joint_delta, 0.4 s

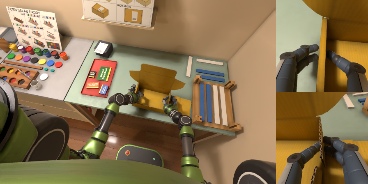R joints -4 -14 87 81 -42 14, 530 -115 37, 89 8 -45, 8 -100 -4, 0, tips 0 -5 145, 12 9 146, -12 9 145. L joints -5 -13 97 53 -51 52, 523 117 44, 72 -4 -70, -6 -100 0, 15, tips 0 16 143, 12 -16 145, -12 -16 145. Torso joints 755. Base. Camera 92 14 891, 45 10 -89, 21 -98 0

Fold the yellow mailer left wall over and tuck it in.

R499502463577504416500t500524486i500481490m500481492 L500500500501501497512t500506503i500494501m500494502 T499 B500500500
